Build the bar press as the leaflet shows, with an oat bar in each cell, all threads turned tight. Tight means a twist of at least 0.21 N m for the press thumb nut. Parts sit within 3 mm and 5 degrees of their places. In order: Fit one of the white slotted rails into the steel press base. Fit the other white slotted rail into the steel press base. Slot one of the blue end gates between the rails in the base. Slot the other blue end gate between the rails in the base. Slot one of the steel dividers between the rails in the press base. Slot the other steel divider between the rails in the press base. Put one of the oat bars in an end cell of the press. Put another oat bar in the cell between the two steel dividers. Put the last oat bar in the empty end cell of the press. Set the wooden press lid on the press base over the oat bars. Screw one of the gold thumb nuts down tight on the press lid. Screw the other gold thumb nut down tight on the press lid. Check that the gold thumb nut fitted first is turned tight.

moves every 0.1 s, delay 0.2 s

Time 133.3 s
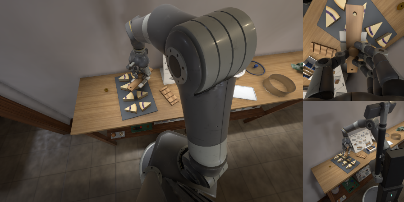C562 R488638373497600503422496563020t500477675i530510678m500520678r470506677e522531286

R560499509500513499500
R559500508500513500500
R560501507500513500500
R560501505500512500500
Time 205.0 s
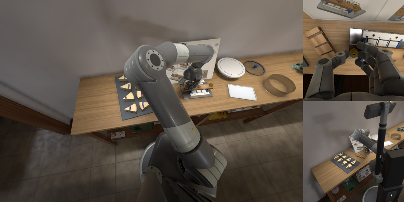C562 R567667370500600500600500504024t500477675i530517676m500524678r470516676e497562310

R502500500500558500500t500509497
R502501500500558500500m500491498
R502501499500558500500
R501500499500559500500e490540508
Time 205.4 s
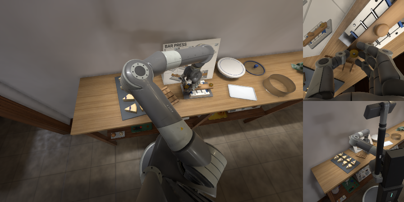C562 R567667370500600500566500425024t500477675i530517676m500524678r470516676e488578314

R501500499499558500500t500508497m500492497r500501500
R501501499499558500500i500501501
R501501499500558500500t500507498e497542507
R501500499500558501500m500492498
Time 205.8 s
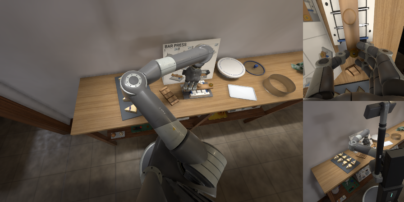C562 R567667370501600500484500401024t500477675i530517676m500524679r470516676e484595316

R500500499500558501500
R500501499500558501500
R500501499500556500500
R500501500500546500500
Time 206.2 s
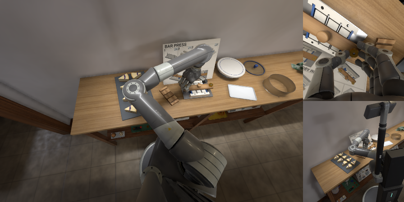C562 R567667370501600500414501450024t500477676i530518677m500524678r470517676e483612319

R500500500500533501500r500500501
R500500500500517501500
R500501500500505501500
Rt500507498
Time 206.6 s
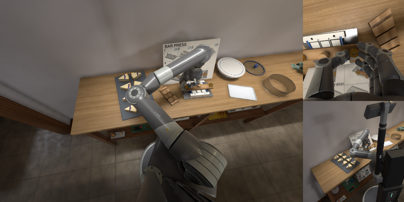C562 R567667370501600500400501510024t500477676i530518677m500524679r470517677e485624321

R499500500t500506498m500493498r500501500
Rt500504499m500495499
Rt500501500m500498500r500501500
R499500500500497500500t500499500i500501500m500501500
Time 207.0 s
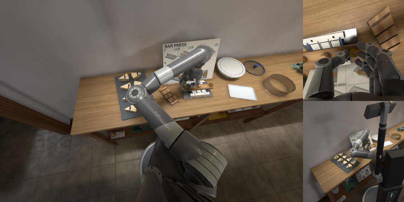C562 R567667370500600500401500511025t500476676i530518677m500524679r470517677e485624321

R499500500500487500500t500498500i500503500m500502500r500502500
R500500500500476500500t500497500i500504500m500504500r500503500
R500500500500462500500t500497500i500505500m500505500r500505500
R500500500500451500500t500497499m500502500e495473496
R500500500500446499500t500498499i500504500r500505500
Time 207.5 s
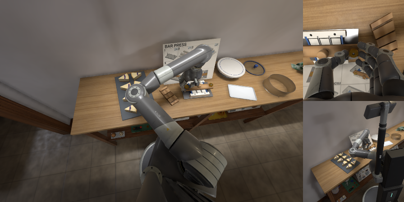C562 R567667370500600500400500492030t500473676i530520677m500526679r470519677e485621321

R501500500500445499500t500499500i500503501m500498500r500504501
R500499499500446500500i500503501m500498499r500504501
R500499499500446500500
R500499500500446499500e503467494
